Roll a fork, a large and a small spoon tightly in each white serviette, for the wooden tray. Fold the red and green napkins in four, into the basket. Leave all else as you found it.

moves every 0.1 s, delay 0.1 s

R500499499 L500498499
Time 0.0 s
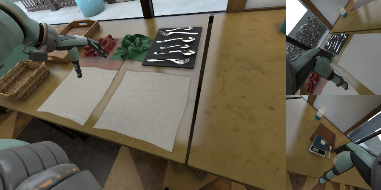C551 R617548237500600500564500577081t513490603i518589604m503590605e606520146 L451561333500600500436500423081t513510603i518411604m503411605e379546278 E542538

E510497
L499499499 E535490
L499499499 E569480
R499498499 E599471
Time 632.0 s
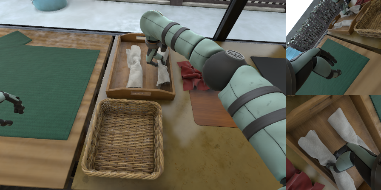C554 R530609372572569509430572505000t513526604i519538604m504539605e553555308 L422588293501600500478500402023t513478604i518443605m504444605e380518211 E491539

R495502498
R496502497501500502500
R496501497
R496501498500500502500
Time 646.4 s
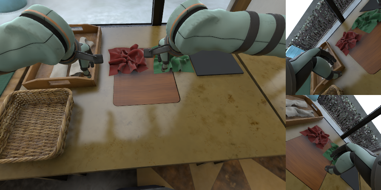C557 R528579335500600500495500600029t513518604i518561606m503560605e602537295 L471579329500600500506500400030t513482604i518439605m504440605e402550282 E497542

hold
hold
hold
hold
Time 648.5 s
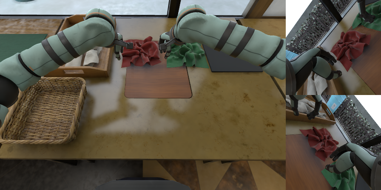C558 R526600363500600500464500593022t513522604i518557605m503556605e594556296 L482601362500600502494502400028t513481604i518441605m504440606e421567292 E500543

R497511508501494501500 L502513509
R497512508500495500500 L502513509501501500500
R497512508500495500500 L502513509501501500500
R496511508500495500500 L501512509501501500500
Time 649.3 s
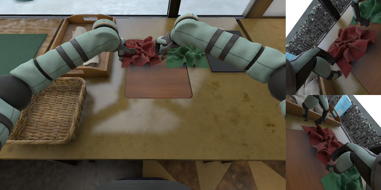C558 R524608368500600500454500589022t513522604i518557605m503556605e589561296 L483609368500600503492503400028t513481604i518441605m504440606e425570292 E500543

hold
hold
R499500498504502502500t500505500i500496500m500495500 L500500499
R497502497509505503500 L500502499500499500500
R496503496511505504500t500505500i500496500m500495500 L501503499
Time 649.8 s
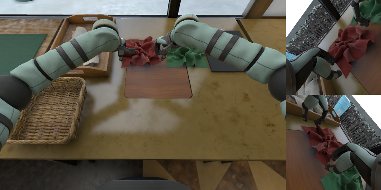C558 R524609368498600505456495590018t513524604i518555605m503554605e591563295 L483610368500600503492503400028t513481604i518441605m504440606e426570292 E500543

R496503496511505505500t500504500i500496500m500495500 L500502499500499500500
R496503496511505505500t500504500i500496500m500495500 L500502499500499500500
R496503496510505504500t500504500i500496500m500495500 L500503499500499500500
R496503496510505504500t500504500i500496500m500495500 L499503499500499500500
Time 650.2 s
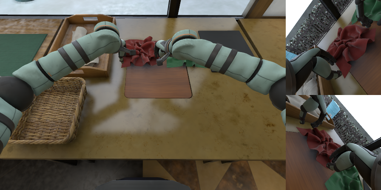C558 R522611368492597521464477591008t513529604i518550605m503548605e594569292 L483612368500600503494503400028t513481604i518441605m504440606e426571292 E500543

R496503497510505504500t500504500i500496500m500495500 L499502499500499500500
R497503499507503503500t500505500i500495500m500496500 L500503499
R498504500t500505500i500495500m500497500 L500504499
R499504501t500501500i500498500 L500504499
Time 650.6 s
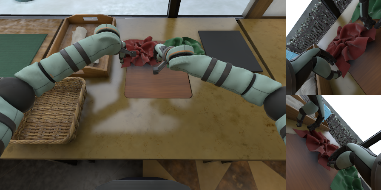C558 R520612368489594533471465589000t513534605i518545605m503543605e594576290 L483614368500600503495503400028t513481604i518441605m504440606e427572292 E500543

R500505501t500506498i500496499m500497499 L500503499
R499504501t501511496i499493497m500496498 L500503499
R499504501t501513495i499492497m500496498 L500504498
R499504501t500504499i500497499m500499500 L500504498
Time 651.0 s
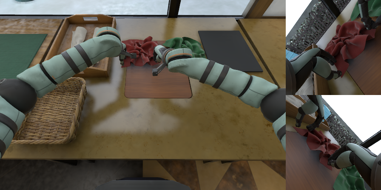C558 R520615369489594533471465589000t513536604i518543605m503541605e592577290 L483616368500600502495502400028t513481604i518441605m504440606e427573292 E500543

R499503501t501503499 L500503499
R500501500
hold
Ri499497499
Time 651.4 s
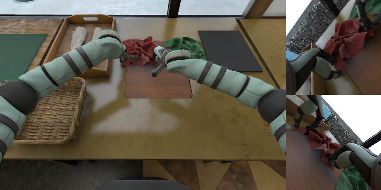C558 R520617369489594533470465589000t513536604i518544606m503541605e592577290 L483618368500600502495502400028t513481604i518441605m504440606e427574292 E500543

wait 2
L500500499
L500501499
L500502498
hold
Rt500503499i500497499 Lt500500501
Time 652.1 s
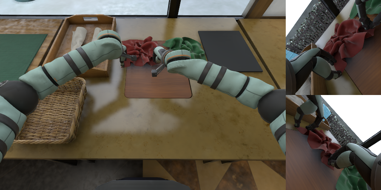C558 R520617370489594533470465589000t513536604i518544606m503541605e592577290 L483618369500600503495503400028t512481604i518441605m504440606e427574292 E500543

hold
hold
Lt501496500i500504500m500506499
Lt501495500m500506500
L499502500i500504500
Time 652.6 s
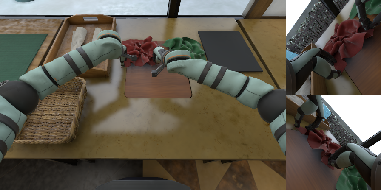C558 R520617370489594533470465589000t513536604i518544606m503541605e592577290 L483618369500600502495502400023t512479605i518443605m504444605e427574292 E500543

L499501500t501495500i500504500m500505500
R500499500 Lt500495500i500504500m500505500
L499502499i500504500m500505500
Lt500495500i500504500m500505500
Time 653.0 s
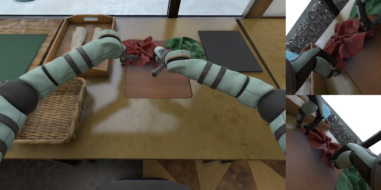C558 R520617370489594533470465589000t513536604i518544606m503541605e591577290 L483618369500600502495502400014t512475605i518448605m504450606e427574292 E500543

Lt500495500i500504500m500506500
Lt500495500i500505500m500506500
Lt500495500i500505500m500506500
Lt500494500i500505500m500506500
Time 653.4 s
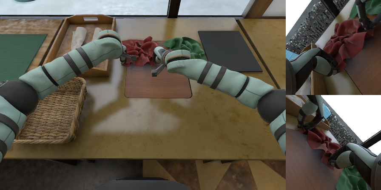C558 R520617370489594533470465589000t513536604i518544606m503541605e591577290 L483618369500600502495502400003t512470605i518453605m504457606e427574292 E500543

Lt500494500i500505500m500506500
Rt501504499 Lt500494500i500505500
Li500506498
L499502499t501493498i500503499m500503499
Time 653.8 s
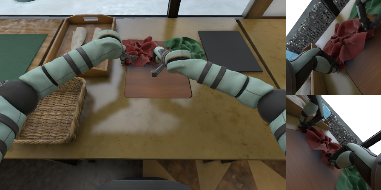C558 R520617370489594533470465589000t513536604i518544606m503541605e591577290 L483618369500600503495503400000t512469606i518458606m504461606e427574292 E500543

Rt500503499m500500499 Lt501487496i499506498m500504498
Lt502482493i499509496m500506496
Lt502480493i499510496m501506496
hold
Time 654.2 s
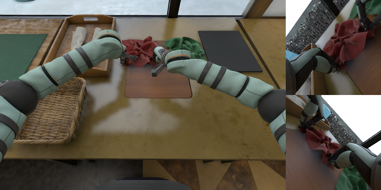C558 R520617370489594533470465589000t512536604i518544606m503541605e591577290 L483618369500600503495503400000t512467605i519458605m503462605e427574292 E500543

hold
Lt502481493
L500502499
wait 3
Rt501504499
hold
hold
Rt500503499
hold
hold
L499498500500499500500
L499494500499499500500
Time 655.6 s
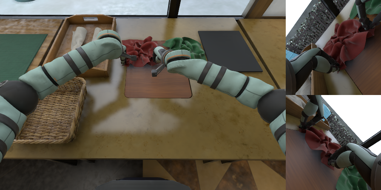C558 R520617370489594533470465589000t512536604i518544606m503541605e592577290 L483618369500600502495502400000t513467606i519459605m505461606e427574292 E500543

L499491499498500500500
L499489499
L499492499
L500496499500499500500
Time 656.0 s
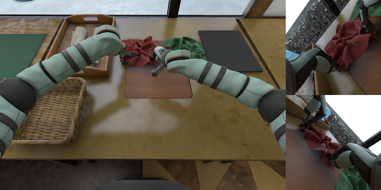C558 R520617369489594533470465589000t512536604i518544606m503541605e592577290 L482615369500600501495501400000t513467606i519459605m505461606e427572292 E500543

hold
hold
R500499499
R500500499
hold
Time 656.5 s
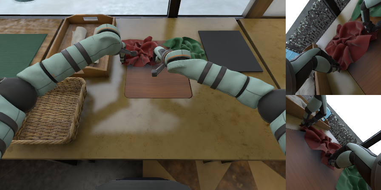C558 R520617369489594533470465589000t512536604i518544606m503541605e592577290 L482615369500600500496500400000t513467606i519459605m505461606e427572292 E500543

R500500498
hold
R500499499
hold
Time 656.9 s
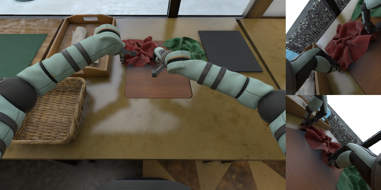C558 R520618369489594533470465589000t512536604i518544606m503541605e592578289 L482615369500600500496500400000t513467606i519459605m505461606e427572292 E500543

hold
R500498498t501508497i499494498m501496499
R500499495499501500500t502512495i499491496m501494498
R501499491499502499500
R501499489499502499500
R501499489499502500500
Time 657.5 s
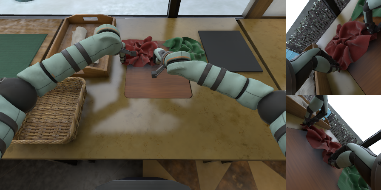C558 R520618367490594532472467590000t513537604i518543605m504539605e592579289 L482615369500600500496500400000t513467606i519459605m505461606e427572292 E500543

R501500490499502500500t501503499i499497499m500501500
R501500490499503500500t500502499i500498499
R501500490t500501499i500498499
R502500490499502499500
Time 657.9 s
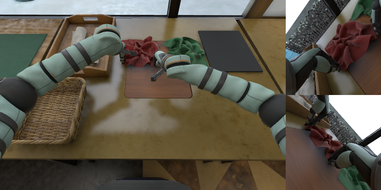C558 R521618363491595531475468591000t513537604i518544606m504541605e594581287 L482615369500600500496500400000t513467606i519459605m505461606e427572292 E500543

R503500489498503499500
R503501490498503500500
R503501490499503500500t500505498i499495498m500498498
R504502490499504500500t501509496i499492497m500496498
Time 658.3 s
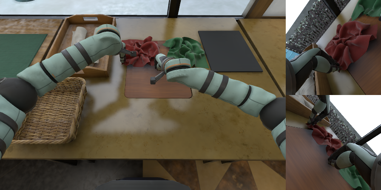C558 R522618359493595529479470593000t513538603i518545605m504541605e595582286 L482615369500600500496500400000t513467606i519459605m505461606e428572293 E500543

R504502490499504499500
R504502490498503499500t501508497
R504502490498503500500i499492497
R504502490498503500500
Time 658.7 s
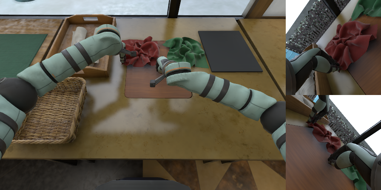C558 R524619355495596528483471594000t512539603i519544605m503541605e596584284 L482615369500600500496500400000t513467606i519459605m505461606e428572293 E500543

R503502493499502500500t501509497i498492497
hold
hold
hold
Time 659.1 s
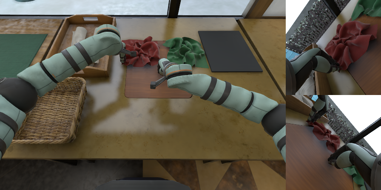C558 R525619353496596528486472595000t512539603i518544606m503542605e597585284 L482615369500600500496500400000t513467606i519459605m505461606e428572293 E500543

R499500503500498500500i499491496
R498496508500497500500
R497493510500496500500
R496492510501495500500 L499498499
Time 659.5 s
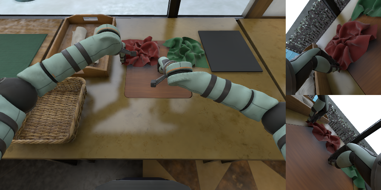C558 R524617356495596528482472594000t512539603i518544605m503541605e596583285 L482615369500600500496500400000t513467606i519459605m505461606e427572292 E500543

R497494511501495500500
R497497512501496500500
R496499512501496500500
R496499513501495500500
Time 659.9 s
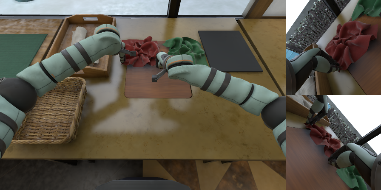C558 R523617362493596528476471592000t512539603i518544605m503541605e594580287 L482615369500600500496500400000t513467606i519459605m505461606e427572292 E500543

R496500513501495501500
R497500512501496501500t501502500i500496499m500499500
R498500509t501500500i500498500m500500499
R498501506i500497499m500500499
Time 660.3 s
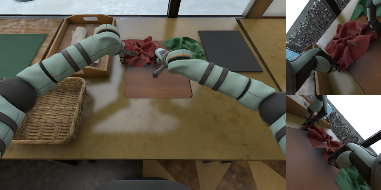C558 R521617367491595529471470591000t512538604i518544606m503541605e592579289 L482615369500600500496500400000t513467606i519459605m505461606e427572292 E500543

R498502505t500501499i500497499
R498502504
R499501502t500503499i499496499m500497500
R500501500t501508497i499493497m500495499
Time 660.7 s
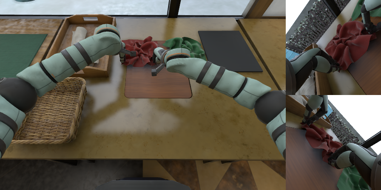C558 R520618369491595529471470591000t512538603i519544606m503541605e590579290 L482615369500600500496500400000t513467606i519459605m505461606e427572293 E500543

R500502499t502510496i498491496m501495498
R500503499
hold
Rt502509497
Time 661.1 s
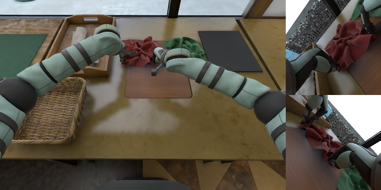C558 R520619370491595529471469591000t512540603i518544606m504539604e590579290 L482615369500600500496500400000t513467606i519459605m505461606e427572293 E500543

hold
hold
hold
R501502499
R501501499
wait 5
R500501497
R501501493500501500500
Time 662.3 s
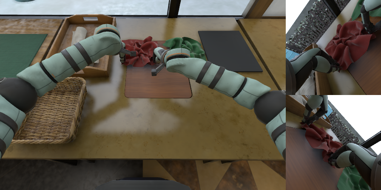C558 R520618369491595529471469591000t512540603i518544606m504540604e590579290 L482615369500600500496500400000t513467606i519459605m505461606e427572293 E500543

R502501491500502500500
R502502490500502500500
R501502490500502500500
R501503490500502500500
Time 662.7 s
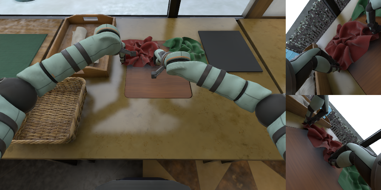C558 R521618366491595530473469591000t513540603i518544606m504540604e592581288 L482615369500600500496500400000t513467606i519459605m505461606e427572293 E500543

R501503490500502500500
R502503490499502500500
R502504489499503500500
R503504488499504500500
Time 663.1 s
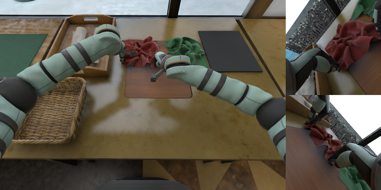C558 R521619362492595530476469592000t513540603i518545606m504540604e593583286 L482615369500600500496500400000t513467606i519459605m505461606e427572293 E500543

R504504487499503500500
R505504488500503500500
R506505488500504500500
R506505488499504500500
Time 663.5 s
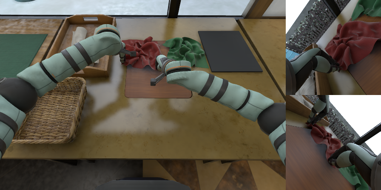C558 R523619358494595531481468593000t513540603i518545606m504540604e595586284 L482615369500600500496500400000t513467606i519459605m505461606e428572293 E500543

R505505487499504500500
R505505487499504500500
R504505490
hold
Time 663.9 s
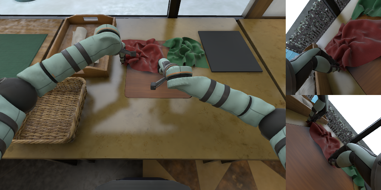C558 R525619354495595531485468594000t513540603i518545606m504540604e596588282 L482615369500600500496500400000t513467606i519459605m505461606e428572293 E500543

R502505497499501499500
hold
hold
hold
R501501500497501500500t501505498i499492497m500498500
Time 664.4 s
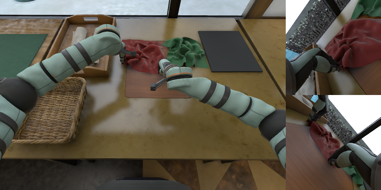C558 R525619353496595531486469594000t513540603i518545606m504540604e596588282 L482615369500600500496500400000t513467606i519459605m505461606e428572293 E500543

R502497501495501500500t501495500i500501499m500507501
R502494501495501500500t500483501i500511500m499514501
R501491501495502500500t500480501i500516500m499518501
R500491501494502500500i500512500
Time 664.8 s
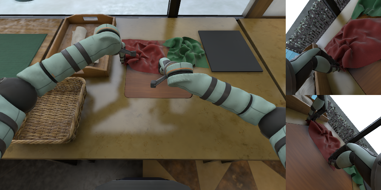C558 R526617353497597525487475596005t513532604i518550606m504549605e595586283 L482615369500600500496500400000t513467606i519459605m505461606e427572292 E500543

R501493503493501499500m500508500
R502495504492501499500
R501496504492501499500
R501497504492501499500
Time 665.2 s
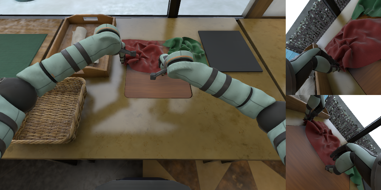C558 R526615355498599514489486598027t513520604i518559605m504559605e593583286 L482615369500600500496500400000t513467606i519459605m505461606e427572292 E500543

R502495504492501499500
R502495504492501499500
R501496503493501500500
R501497501496501500500
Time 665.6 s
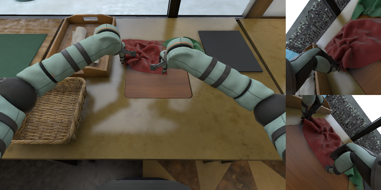C558 R527614357500600502490498599028t513519604i518559605m504559605e590580289 L482615369500600500496500400000t513467606i519459605m505461606e427572292 E500543

hold
R500499499
hold
hold
R500501500500502500500
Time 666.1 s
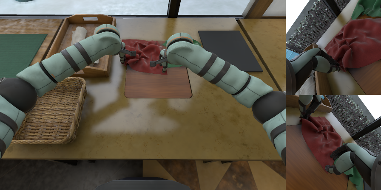C558 R527614357500600499491501600028t513519604i518559605m504560605e589579290 L482615369500600500496500400000t513467606i519459605m505461606e427572292 E500543

R500503501500503500500
R501504501500503500500
R501504501501504500500
R500504501501504499500
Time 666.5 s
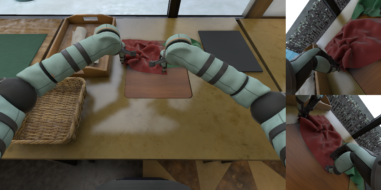C558 R527616358500600499495501600028t513519604i518559605m504560605e588580289 L482615369500600500496500400000t513467606i519459605m505461606e427572292 E500543

R500504501500503499500
R500501501500502500500
hold
hold
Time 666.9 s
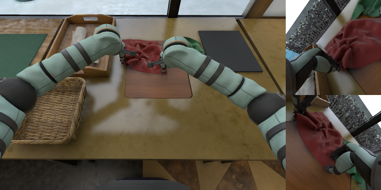C558 R527618359500600500499500600028t513519604i518559605m504560605e587581290 L482615369500600500496500400000t513467606i519459605m505461606e427572292 E500543

hold
R500499499
R500500499
R500501498
R500501498
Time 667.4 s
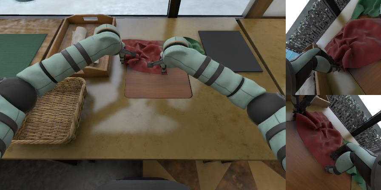C558 R527618359500600500499500600028t513519604i518560605m504560605e587581289 L482615369500600500496500400000t513467606i519459605m505461606e427572292 E500543

R500501499
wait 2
Rt500502500i500497500m500498500
Rt500504500i500495500m500496500
Ri500495500m500496500
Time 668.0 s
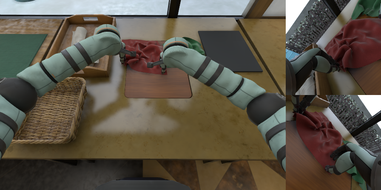C558 R527618359500600500499500600026t513520604i518559605m504559605e587581290 L482615369500600500496500400000t513467606i519459605m505461606e427572293 E500543

R501502498t500504500i500495500m500496500
Rt500503500i500495500m500496500
R501501499t500503500i500494500m500496500
R500501499t500503500i500494500m500496500
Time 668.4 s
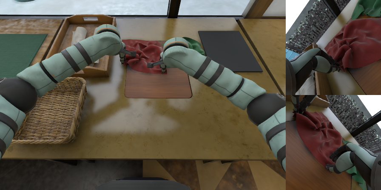C558 R527618359500600500499500600017t513524604i518554606m504553605e587581290 L482615369500600500496500400000t513467606i519459605m505461606e427572293 E500543

Rt500503500i500494500m500496500
Rt500503500i500494499m500495500
Rt500503500i500494499m500495500
Rt499504500i500494500m500495500
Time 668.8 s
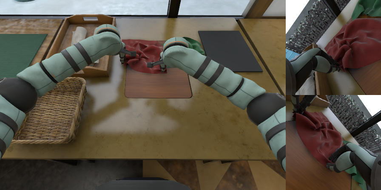C558 R527618359500600500499500600009t513527604i518547605m504548605e587581290 L482615369500600500496500400000t513467606i519459605m505461606e427572293 E500543

Rm500495500
Rt500505500i500498500m500495500
R501500499t500505500i500501499m500495500
Rt500505500i500502499m500495500
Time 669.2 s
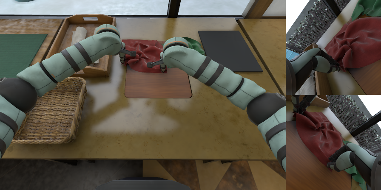C558 R527618359500600500499500600001t512529605i518543606m504543605e587581290 L482615369500600500496500400000t513467606i519459605m505461606e427572293 E500543

R500501499t500506500i500503500m500495500
Rt500504499i500500499m500499499
Rt501510497i500493497m500497498
Rt502515495i499489496m500495497
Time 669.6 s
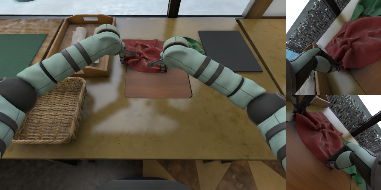C558 R527618359500600500499500600000t512530606i517542605m503541606e587581290 L482615369500600500496500400000t513467606i519459605m505461606e427572293 E500543

R501502499t502518494i499488495m501493497
hold
hold
hold
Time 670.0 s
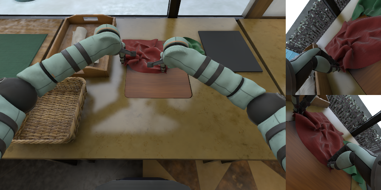C558 R527618359500600500499500600000t511530605i514540605m504540606e587581290 L482615369500600500496500400000t513467606i519459605m505461606e428572293 E500543

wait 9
R501497499 L500496497
R502491499 L499493495
R502487498 L499492495499500500500
R502485498 L498491494499499500500
